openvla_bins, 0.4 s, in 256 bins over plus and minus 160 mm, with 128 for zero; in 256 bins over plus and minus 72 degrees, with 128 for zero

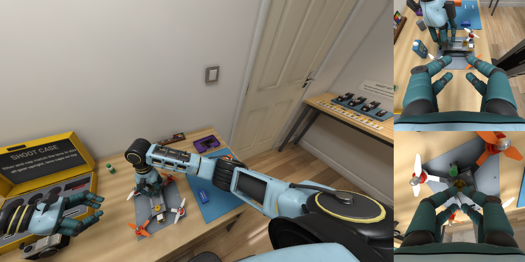R -194 252 562, 0 83 55, 100 -3 5, 6, tips 19 -10 131, 19 12 132, -19 10 131, -19 -11 131. L -319 251 417, 72 25 65, 41 61 -68, 26, tips 19 21 131, 19 -21 131, -19 -21 131, -19 21 131. Base. Camera 1455, 0 -75 -67

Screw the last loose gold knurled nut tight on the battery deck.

138 124 132 128 65 72 10 128 128 128 128 128 128 128 128 128 128 128 128 128 128 128 128 128 128 58 128 128 128 128 128 128 128 128 128 128 128 128 128 128 128
